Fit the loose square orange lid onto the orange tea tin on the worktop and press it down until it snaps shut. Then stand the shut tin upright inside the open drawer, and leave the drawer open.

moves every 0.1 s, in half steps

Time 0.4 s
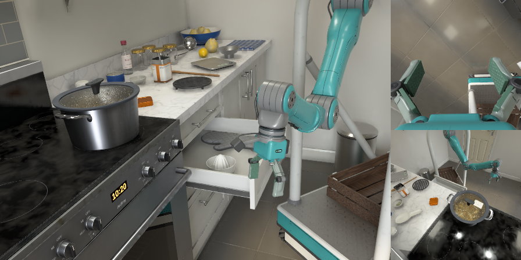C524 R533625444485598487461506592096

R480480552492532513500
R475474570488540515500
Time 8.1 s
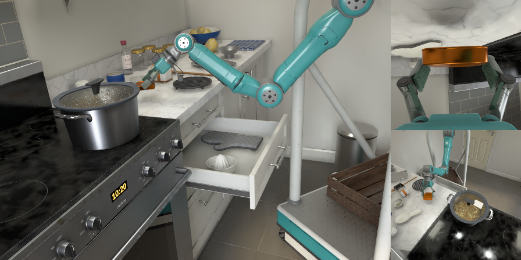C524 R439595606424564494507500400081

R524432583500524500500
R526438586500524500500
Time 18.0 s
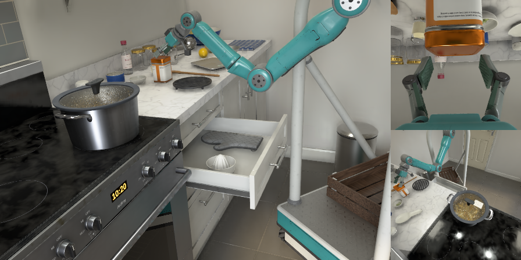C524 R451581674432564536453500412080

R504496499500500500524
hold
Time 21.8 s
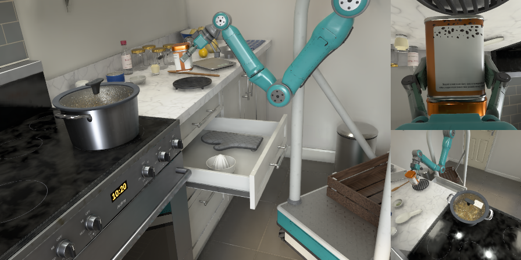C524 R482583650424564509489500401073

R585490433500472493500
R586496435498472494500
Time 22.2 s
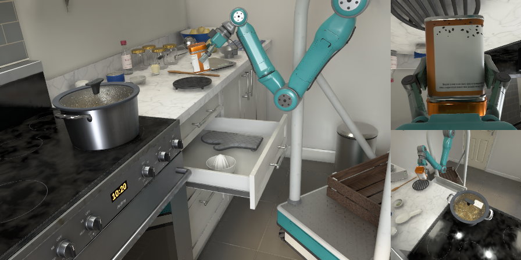C524 R500583636427568493510500400073

R584520434499474498500
R580532436500472500500
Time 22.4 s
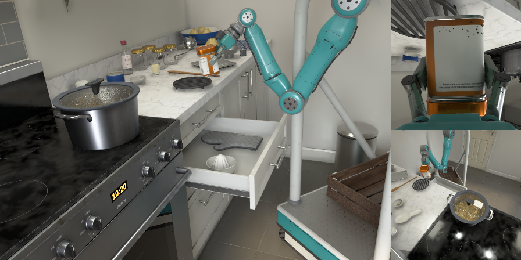C524 R509585628428568486519500402073

R575542440500470500500
R569558444499472498500
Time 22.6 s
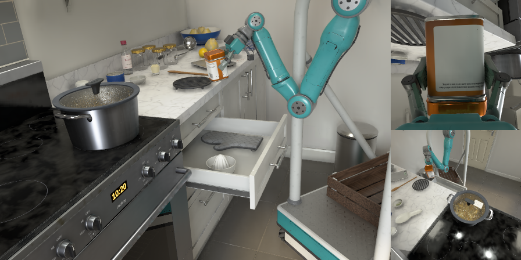C524 R517590622430568478530501405073

R559570448499474498500
R549580455498474501500
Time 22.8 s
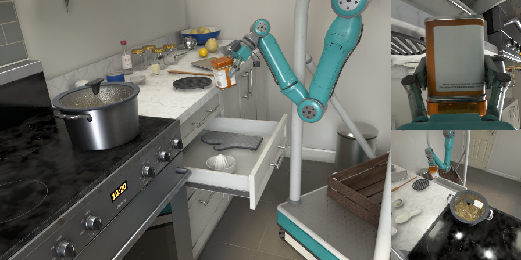C524 R524598616433568471540500408073

R539586462498474504500
R532592469496476505500
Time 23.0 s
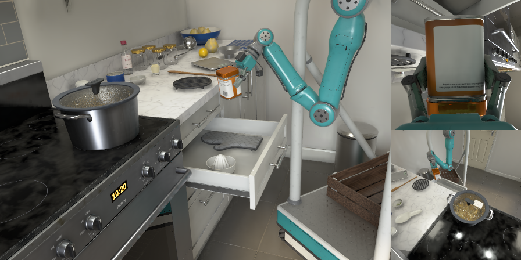C524 R528608611435567464549500413073

R525594473496478505500
R519596478496486505500
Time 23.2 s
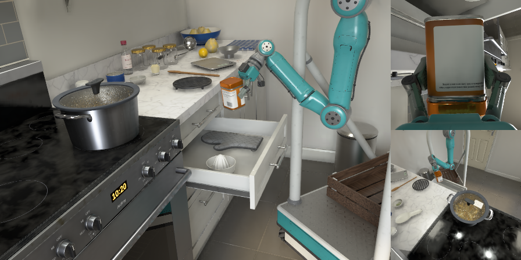C524 R530619608437565457556500417073

R515598483496494508500
R512598485496500508500
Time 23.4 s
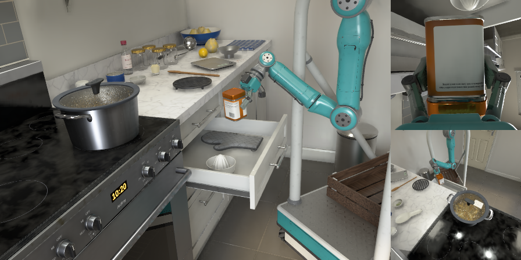C524 R532630606437563454559500419073

R510598486494502506500
R509600489496500505500
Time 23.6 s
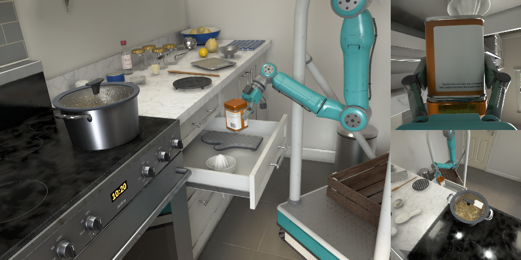C524 R533642604435560453558500419073

R506598491498500504500
R506592494498502504500
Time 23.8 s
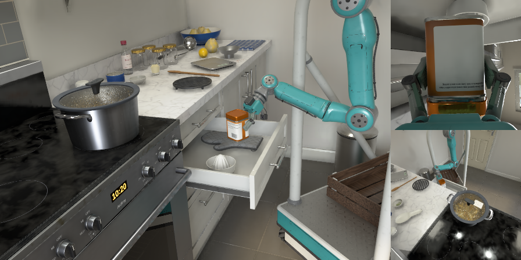C524 R533653603434558452559500419073

R505584497
R503566498
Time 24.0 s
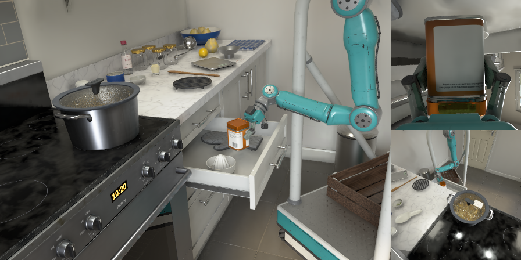C524 R534663603433557452558500419073

R502548499
R503534501
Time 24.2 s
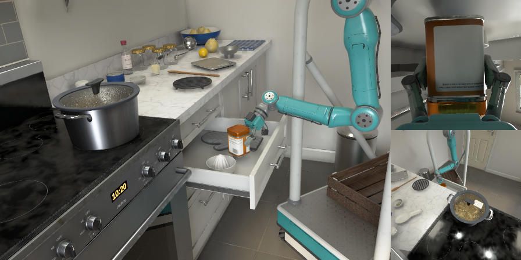C524 R534669602433557452558500419073

R501524502
R501520502
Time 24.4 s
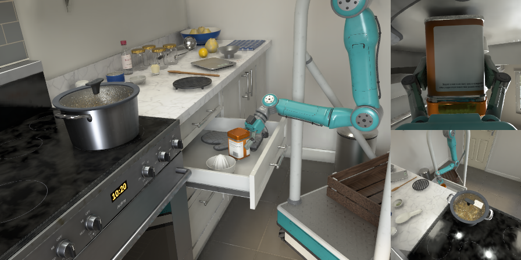C524 R534673602433558452558500419073

R501516502
R501508502
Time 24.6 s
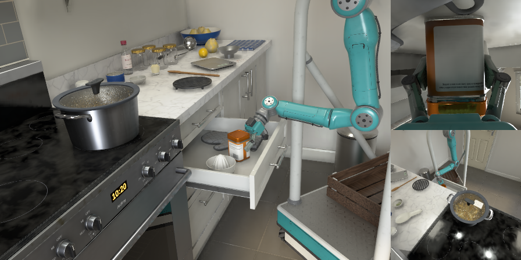C524 R534674602433558453558500418073

hold
hold
R501498502
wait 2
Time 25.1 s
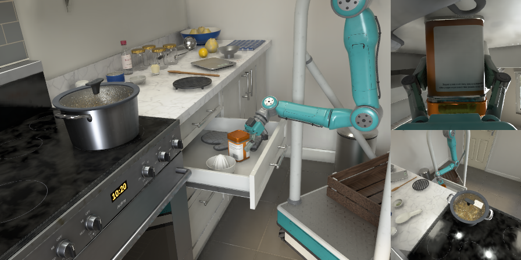C524 R534675603433557453558500418073

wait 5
R501498502500500500523
hold
hold
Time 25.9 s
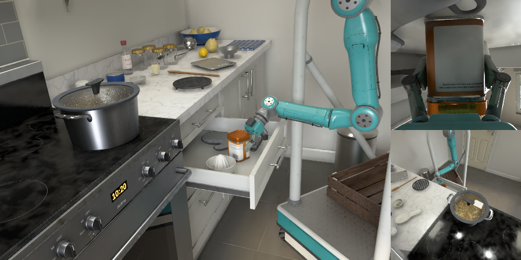C524 R534675603433557453558500418074

hold
R502498499
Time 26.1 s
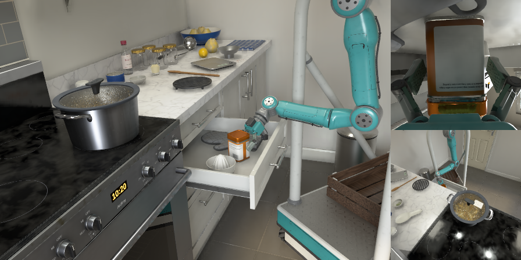C524 R534675603433557453558500418096

hold
R502494499
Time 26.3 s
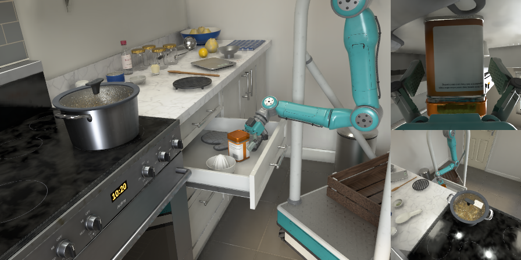C524 R534675602433558453558500418096

R503484501
R503468501
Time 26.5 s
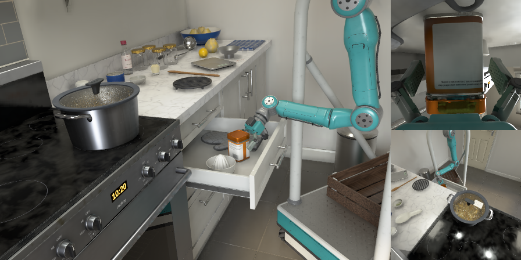C524 R534673602433558453558500418096

R503446501
R504428502
